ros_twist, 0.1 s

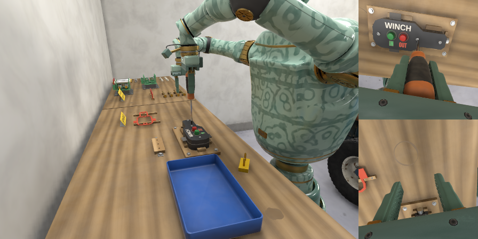R 400 -314 148, 0 0 -100, -100 -2 0, 50. L 427 -68 205, 0 0 -100, -8 -100 0, 29. Base. Camera 611 670 375, -17 -92 -35, -98 20 -5

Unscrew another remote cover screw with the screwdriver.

right_twist: {linear: {x: 0.000, y: 0.000, z: 0.000}, angular: {x: 0.00, y: 0.00, z: 0.00}}
right_gripper: {position: 0.050}
left_twist: {linear: {x: 0.000, y: 0.002, z: -0.008}, angular: {x: -0.01, y: 0.01, z: -2.14}}
left_gripper: {position: 0.000}
cmd_vel: {linear: {x: 0.000, y: 0.000}, angular: {z: 0.00}}
